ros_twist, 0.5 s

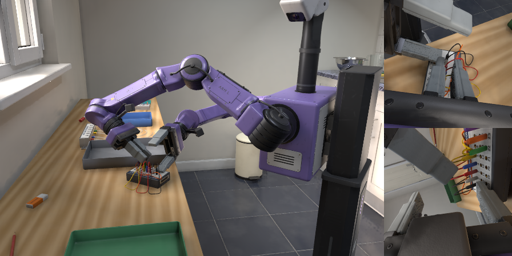R 358 394 87, -16 95 -28, 0 -29 -96, 89. L 400 410 82, -81 -11 -58, -14 99 0, 15. Camera -269 1091 459, 56 -78 -29, -81 -58 0

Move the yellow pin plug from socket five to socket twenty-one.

right_twist: {linear: {x: 0.000, y: 0.000, z: 0.000}, angular: {x: 0.00, y: 0.00, z: 0.00}}
right_gripper: {position: 0.094}
left_twist: {linear: {x: 0.003, y: 0.000, z: -0.025}, angular: {x: 0.00, y: 0.00, z: 0.00}}
left_gripper: {position: 0.014}
